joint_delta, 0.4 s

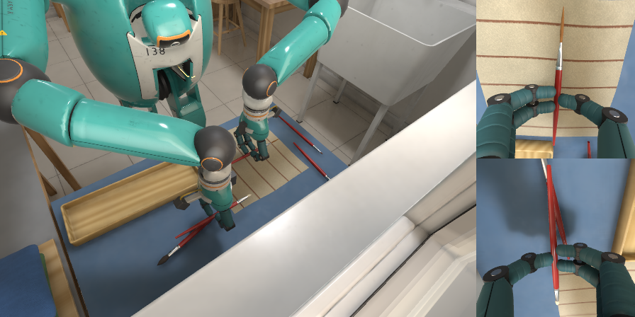R joints 80 35 -77 72 -98 78 54, 529 -106 48, 0 0 -100, -100 1 0, 3, tips 0 -12 129, 12 8 130, -12 8 130. L joints 77 40 -80 100 -104 78 76, 418 74 38, 1 0 -100, 100 -1 1, 2, tips 0 12 130, 12 -8 130, -12 -8 130. Torso joints 484. Base. Camera 775 -249 615, -49 38 -78, 57 82 5

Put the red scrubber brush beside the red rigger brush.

R500499501496504503497497t500503498i500499499m500498499 L492501496521492501529498t500497499i500502499m500502499 B500500500
